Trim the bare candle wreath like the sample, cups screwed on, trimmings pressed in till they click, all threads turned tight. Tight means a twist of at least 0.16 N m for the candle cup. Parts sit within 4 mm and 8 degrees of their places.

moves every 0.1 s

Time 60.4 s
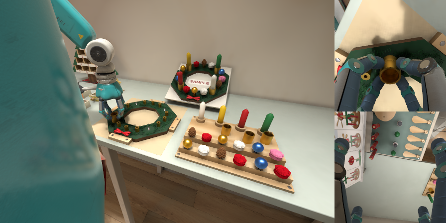C531 R629476233501600500445500584126t500427623i572500623m500572623r428500623e605442168 L455569360500600500416499555025t500519624i520500624m500481624r481500624e413458345 E557531

L500499500500520500500t500494497i491500496m500510495r510500495
L500500500499532500500t500489494i484500492m500517491r517500491
L499499499499543500500t500487493i481500490m500520489r519500489
L499499499500548500500m500519490r518500490
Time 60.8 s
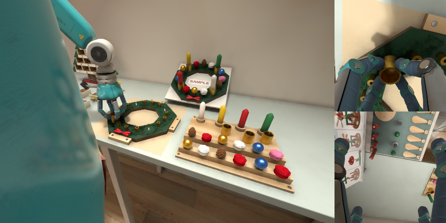C531 R629476233501600500445500584126t500427623i572500623m500572623r428500623e605442168 L455569360500600500450500587023t500518623i519500623m500482623r483500623e413458345 E557531

L499499500500549500500t500488494
L500498500499549500500
L500498500499550500500r517500491
L500498500500550500500
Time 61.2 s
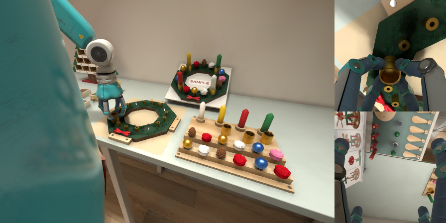C531 R628477233501600500445500583126t500427623i572500623m500572623r428500623e604443167 L453570359500600499521501598022t500518623i518500623m500482623r483500623e411459344 E557531

L500498500500549500500
L500498499500549500500
L500498499500549500500
L499498500499549500500
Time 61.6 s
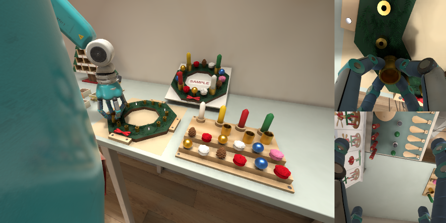C531 R628477233501600500445500583126t500427623i572500623m500572623r428500623e604443167 L453570359500600500582500558022t500518623i518500623m500482623r483500623e411459343 E557531

L499498500499549500500
L500499500500550500500
L500498499500550500500
L500498499499549500500
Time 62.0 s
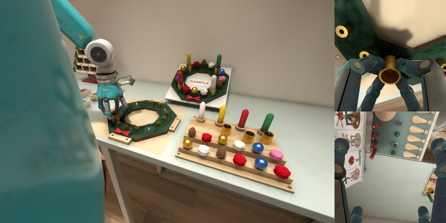C531 R628477233501600500445500583126t500427623i572500623m500572623r428500623e604443167 L453570359500600500599500487022t500518623i518500623m500482623r483500623e412459344 E557531

L499498499499548500500
L499498500500539500500
L500498500500530500500
L500498499500525500500
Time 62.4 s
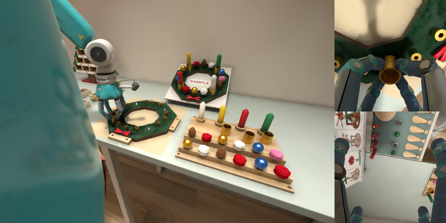C531 R628477233501600500445500583126t500427623i572500623m500572623r428500623e604443167 L453570359500600500575500434022t500518623i518500623m500482623r483500623e412459343 E557531

L500498499500524500500
L499498500500525501500
L499498500500525501500
L500498499500524500500
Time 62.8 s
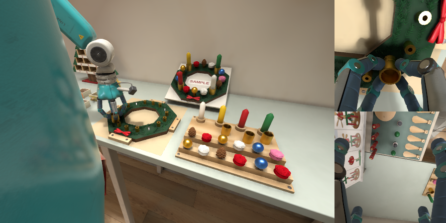C531 R629476233501600500445500584126t500427623i572500623m500572623r428500623e605442168 L455569360499600500549501413022t500518623i518500623m500482623r483500623e413458345 E557531

L500498499499524500500
L500498500499525500500
L499498500500525500500
L499498499500524500500
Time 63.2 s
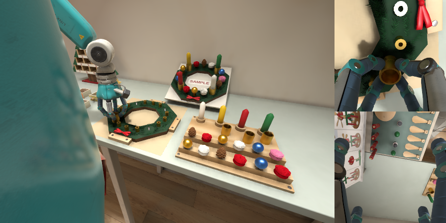C531 R628477233501600500445500583126t500427623i572500623m500572623r428500623e604443167 L453570359500600500510500400022t500518623i518500623m500482623r483500623e412459344 E557531

L500498499500523500500
L500498499500518500500
L500498499500512500500
L500498499500509500500
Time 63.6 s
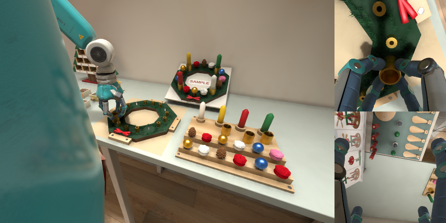C531 R628477233501600500445500583126t500427623i572500623m500572623r428500623e604443167 L453570359500600500484500401022t500517622i518500623m500482623r483500623e412459344 E557531

L500498499500509500500
L500499499500498500500
hold
hold
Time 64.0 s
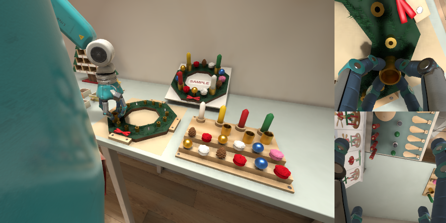C531 R628477233501600500445500583126t500427623i572500623m500572623r428500623e604443167 L453570359499600500483500402022t500517622i518500623m500482623r483500623e412459344 E557531

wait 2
L499498499t500493497i488500495m501513494r512500495
L499497499t500498499i497500499m500503499r503500499
Lt500501500i501500500m500499500r499500500
L500496500t500502500i502500500m500498500r498500500
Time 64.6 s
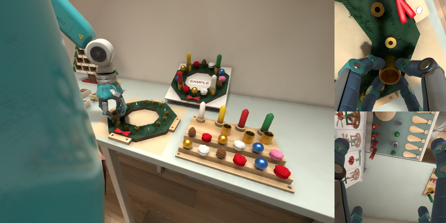C531 R628477233501600500445500583126t500427623i572500623m500572623r428500623e604443167 L453570359500600500483500402024t500518623i519500623m500481624r481500624e412458343 E557531

L500492500t500503500i503500500m500497500r497500500
L501487500500499500500t500505500i504500500m500495500r495500500
L506483498500493500500i504500500
L514481497500484500500
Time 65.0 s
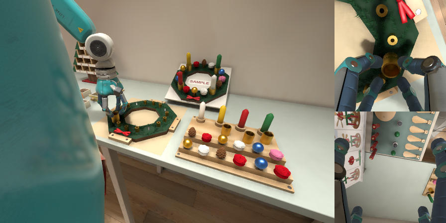C531 R628477233501600500445500583126t500427623i572500623m500572623r428500623e604443167 L453566359499600500484500401032t500523623i522500623m500477624r478500623e413454343 E557531

L527484495500475500500
L539488493501468499500i501500500m500500499
L548492491501464499500t500501500
L553494490500463500500
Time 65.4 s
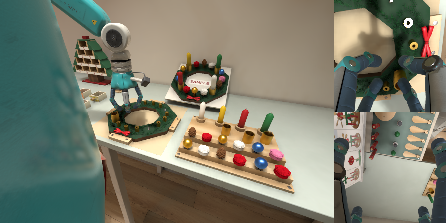C531 R629476233501600500445500584126t500427623i572500623m500572623r428500623e605442168 L469559357500600501524501403035t500524623i524500623m500475623r476500624e415461347 E557531

L555495490500464500500
L555496490500464500500
L556497490500463500500
L556499489501463500500
